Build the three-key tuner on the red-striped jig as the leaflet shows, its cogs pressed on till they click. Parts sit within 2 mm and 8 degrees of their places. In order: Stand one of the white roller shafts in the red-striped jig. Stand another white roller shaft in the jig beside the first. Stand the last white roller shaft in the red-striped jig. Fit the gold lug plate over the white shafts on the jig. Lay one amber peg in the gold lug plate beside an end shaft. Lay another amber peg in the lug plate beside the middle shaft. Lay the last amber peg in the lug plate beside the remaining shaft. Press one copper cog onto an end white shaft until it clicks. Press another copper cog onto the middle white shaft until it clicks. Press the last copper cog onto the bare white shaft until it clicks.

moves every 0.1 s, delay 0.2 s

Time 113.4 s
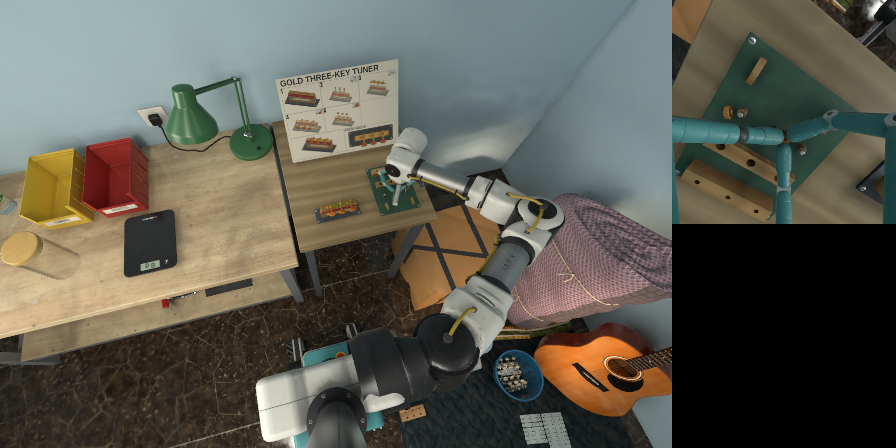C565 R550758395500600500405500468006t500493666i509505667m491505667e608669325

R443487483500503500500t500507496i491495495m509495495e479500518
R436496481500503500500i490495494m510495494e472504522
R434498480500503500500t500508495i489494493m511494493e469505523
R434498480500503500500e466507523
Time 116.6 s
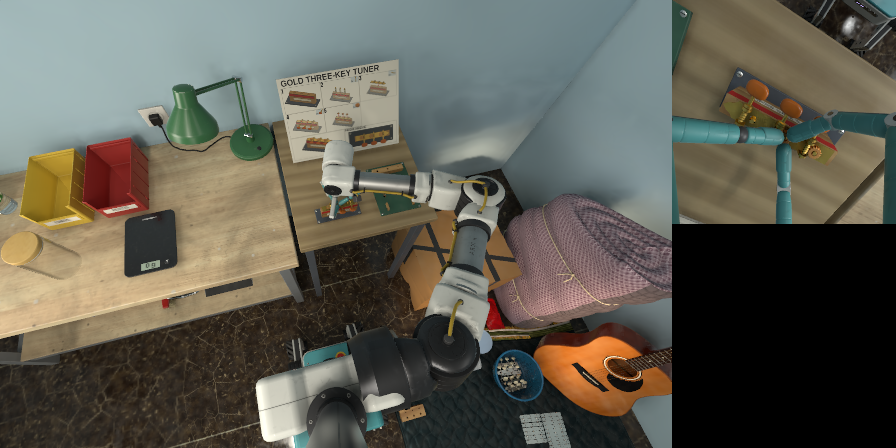C565 R500755381500600500403500476006t500493666i509505667m491505667e583674342

hold
R500508498
R500505498
R500502498
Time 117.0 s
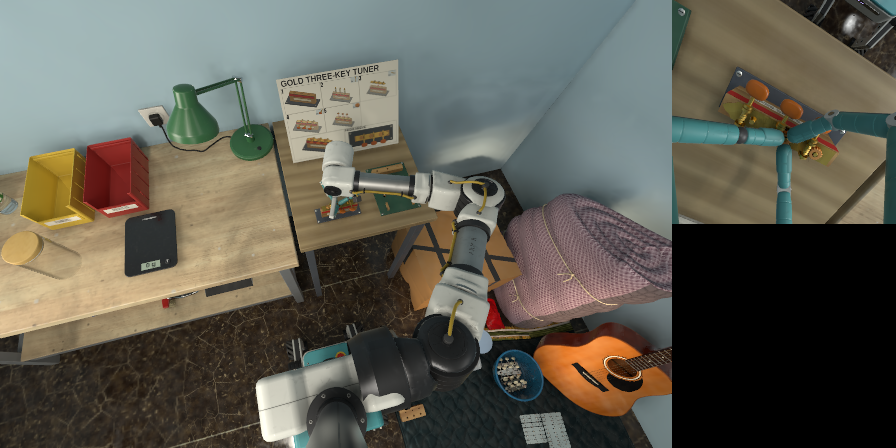C565 R500755382500600501403500476006t500493664i509505665m491505666e583675343

R500500498
R500497498
hold
hold
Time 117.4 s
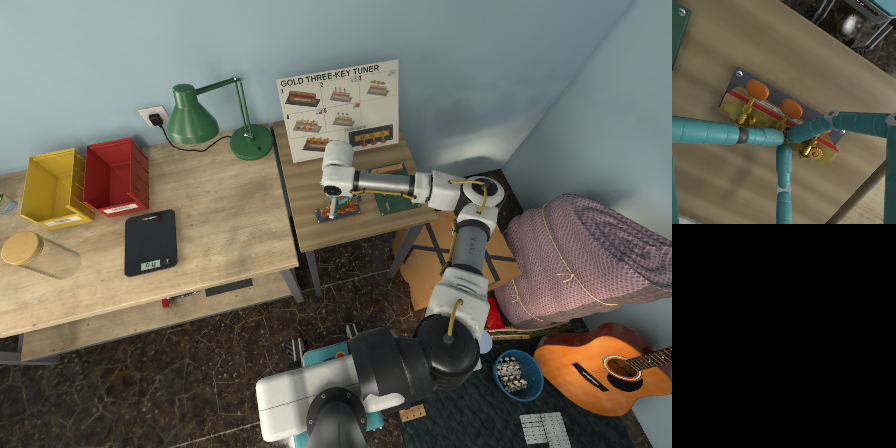C565 R500755382500600501403500476006t500493665i509505666m491505666e583674343

hold
hold
hold
Rt500506497i490495495m509494495
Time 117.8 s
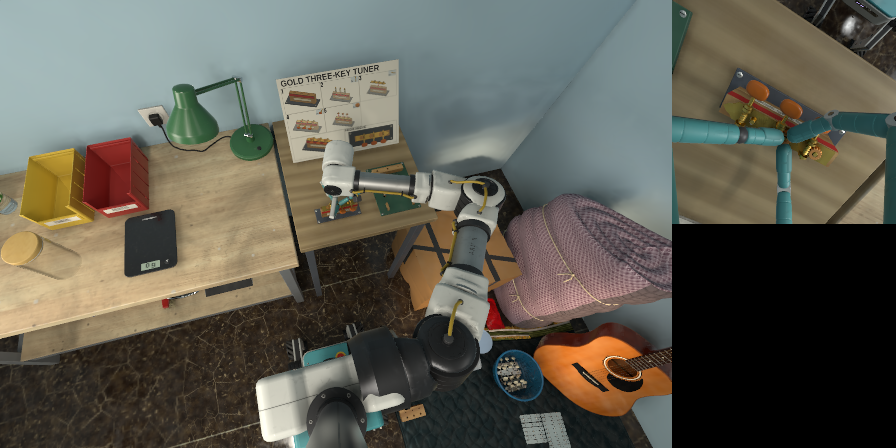C565 R500755381500600500403500476006t500493665i509505666m491505666e583674342

Rt500502499i496498499m503498499
Rt500499500i501500500m500501500
Ri501501500m499501500
Rt500498500i502501500m498501500
Rt500494500i504503500m496502500
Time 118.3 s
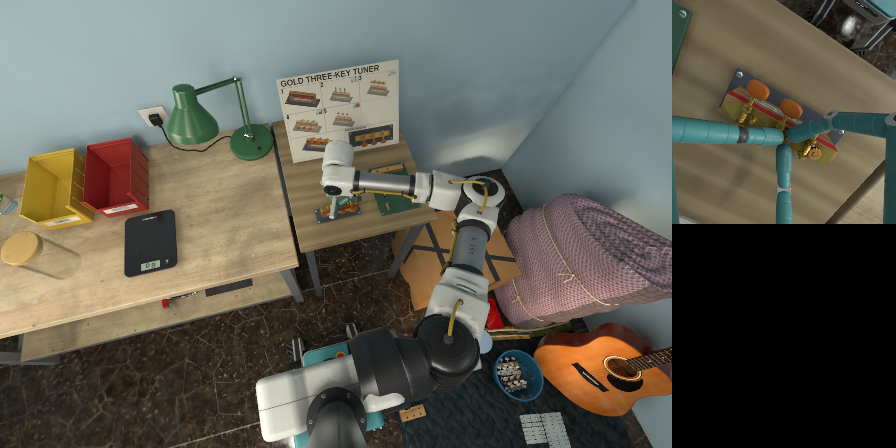C565 R500755381500600500403500476006t500493666i509505667m491505667e583674342

Ri503502500
Rt500495501
R499497499
R499489499t500498502i501500501m500500501
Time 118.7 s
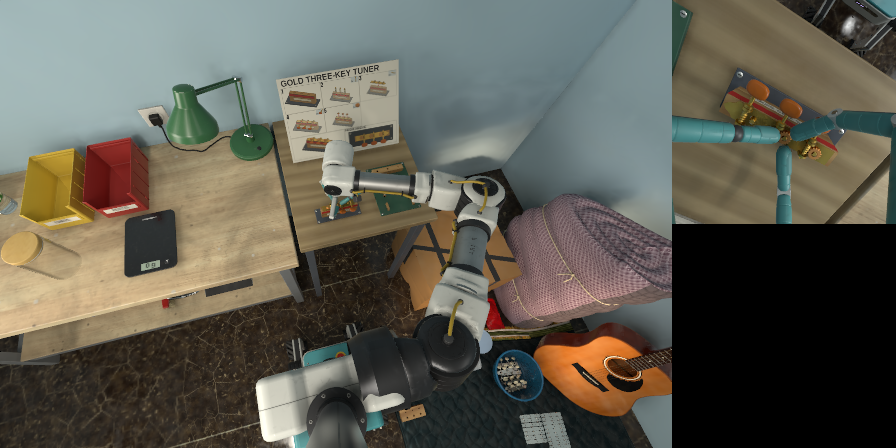C565 R500755381500600500403500476015t500487665i513507667m487507667e583674342

R502481500500499500500
R518482506500494500500m500500501
R537489513500488500500e526488489
R552497518500483500500e534488484
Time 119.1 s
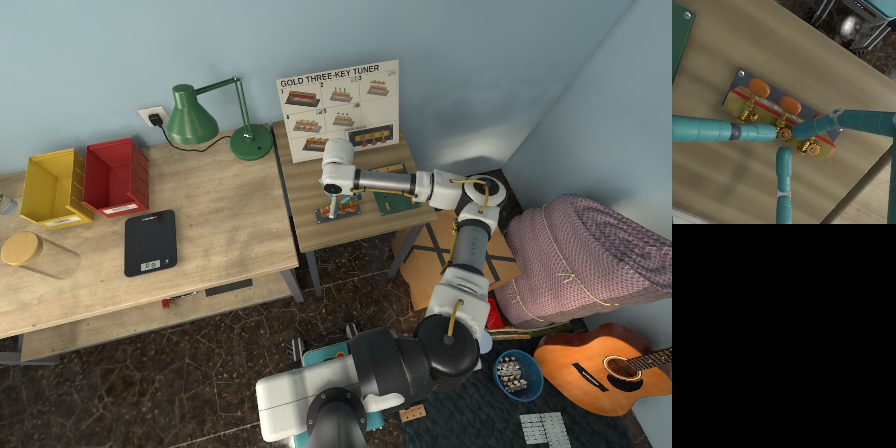C565 R500752381500600500403500476018t500485667i514507667m487508667e583673342

R558502520500481500500
R560505520500480500500
R560507520500480500500
R560507520500480500500
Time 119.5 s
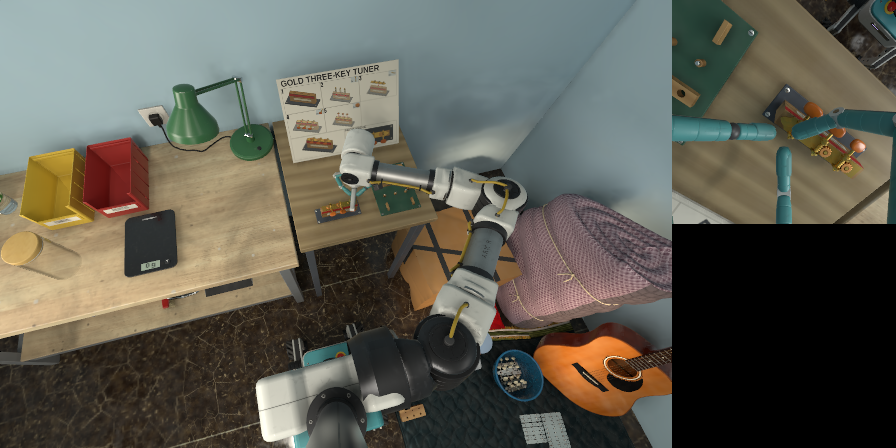C565 R516750387500600500409500459018t500485667i514507667m487508668e593669338

R559506520500480499500
R560506521500480499500
R559506520501481499500
R556506519501482500500e515494488
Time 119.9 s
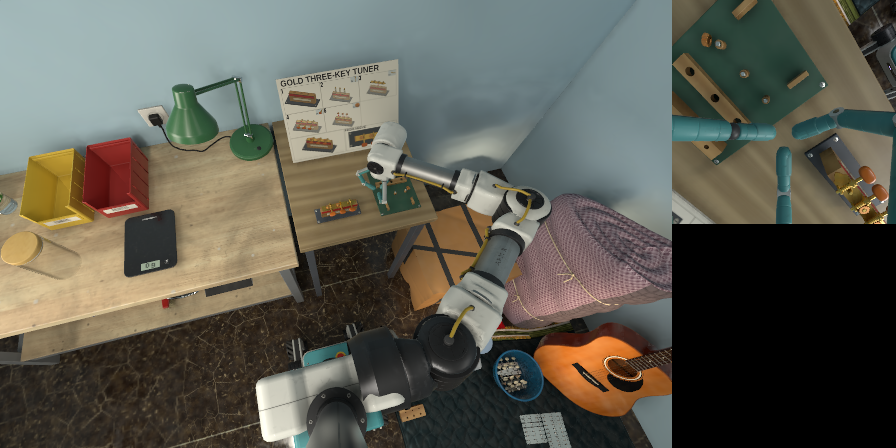C565 R537752394500600500421499438018t500485667i514507667m487508668e603668331

R550505516501483500500e512495490
R538503513500487500500
R525502509500491499500
R513500504
